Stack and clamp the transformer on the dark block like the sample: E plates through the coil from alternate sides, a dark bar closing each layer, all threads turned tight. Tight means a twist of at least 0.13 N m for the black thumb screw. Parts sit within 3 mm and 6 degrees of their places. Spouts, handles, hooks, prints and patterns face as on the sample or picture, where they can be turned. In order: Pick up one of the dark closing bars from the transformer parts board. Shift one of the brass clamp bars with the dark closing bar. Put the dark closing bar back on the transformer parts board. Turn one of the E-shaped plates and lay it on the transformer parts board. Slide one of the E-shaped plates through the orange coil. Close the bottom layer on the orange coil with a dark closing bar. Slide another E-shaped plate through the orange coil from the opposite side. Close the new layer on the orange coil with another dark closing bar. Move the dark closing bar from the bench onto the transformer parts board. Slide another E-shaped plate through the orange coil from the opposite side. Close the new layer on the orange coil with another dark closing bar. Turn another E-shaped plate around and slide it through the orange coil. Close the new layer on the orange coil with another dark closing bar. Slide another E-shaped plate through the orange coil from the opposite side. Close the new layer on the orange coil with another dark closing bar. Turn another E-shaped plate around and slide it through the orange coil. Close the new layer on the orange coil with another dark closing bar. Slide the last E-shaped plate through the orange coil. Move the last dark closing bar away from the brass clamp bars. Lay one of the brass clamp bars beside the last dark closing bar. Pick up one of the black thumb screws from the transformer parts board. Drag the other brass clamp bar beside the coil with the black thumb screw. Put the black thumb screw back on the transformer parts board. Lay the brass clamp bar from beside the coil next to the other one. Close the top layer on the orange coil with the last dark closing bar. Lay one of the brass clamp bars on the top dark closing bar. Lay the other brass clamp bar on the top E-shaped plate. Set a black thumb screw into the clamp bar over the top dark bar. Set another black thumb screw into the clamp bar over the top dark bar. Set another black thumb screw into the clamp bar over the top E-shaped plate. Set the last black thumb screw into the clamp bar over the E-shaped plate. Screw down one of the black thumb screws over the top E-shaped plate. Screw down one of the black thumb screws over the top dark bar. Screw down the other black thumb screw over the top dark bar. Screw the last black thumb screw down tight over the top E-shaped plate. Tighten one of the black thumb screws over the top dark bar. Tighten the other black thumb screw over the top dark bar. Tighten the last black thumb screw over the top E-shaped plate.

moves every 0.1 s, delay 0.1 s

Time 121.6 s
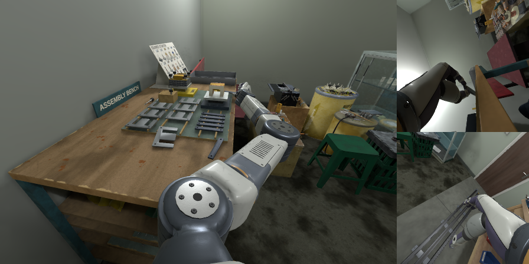C531 R642568246500600500599500512096t515488623i521606624m504606625r487607622l472604602e595546166 L555574483456524587414517452004t517467625i516440625m507455563r490457556l478458551e554564348 E583531

L506502513500503500500
L496502513
L492501514
L491501512
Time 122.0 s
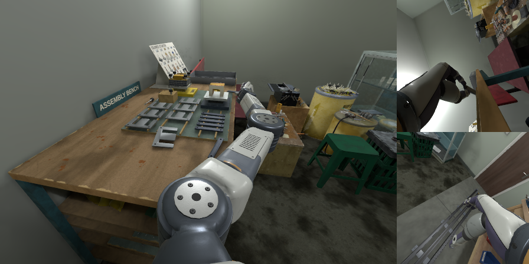C531 R642568246500600500599500512096t515488623i521606624m504606625r487607622l472604602e595546167 L559575489460524588412517455004t517467625i516440625m507455563r490457556l478458551e546562355 E583531

L493500509
hold
hold
hold
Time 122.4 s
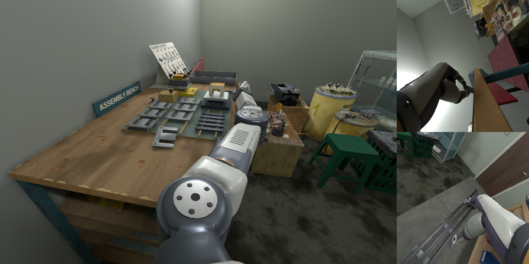C531 R642568246500600500599500512096t515488623i521606624m504606625r487607622l472604602e595546166 L556575493460524588412517455004t517467625i516440625m507455563r490457556l478458551e539561359 E583531

L500500500
hold
L497500500
L495500499500498500500
